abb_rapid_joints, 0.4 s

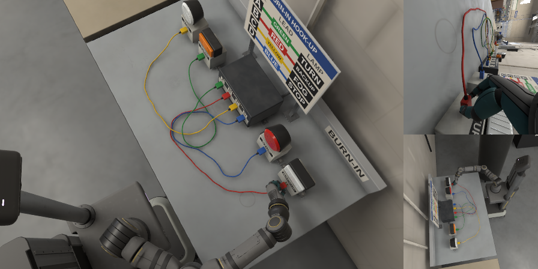R joints 64 88 98 70 -50 60 -111, 630 -116 48, 70 2 -72, -3 100 -1, 7, tips 14 26 104, 13 54 105, 5 37 53. Torso joints 472. Base. Camera 283 -150 1255, 15 28 -95, 87 -49 0
MoveAbsJ [64.2,87.9,98.1,69.6,-50.3,60.0,-110.6], vmax, fine, tool0;
g_MoveTo 7.3;
Set_thumb [13.5,25.9,104.0];
Set_index [12.6,54.2,104.5];
Set_middle [5.4,37.4,52.6];
Set_torso [471.9];
Set_base [0.0,0.0,0.0];

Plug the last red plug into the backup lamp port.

MoveAbsJ [60.0,88.2,98.6,62.0,-49.3,63.4,-114.6], vmax, fine, tool0;
g_MoveTo 0.0;
Set_thumb [15.5,55.7,90.1];
Set_index [18.6,24.5,89.7];
Set_base [0.3,-0.1,0.0];
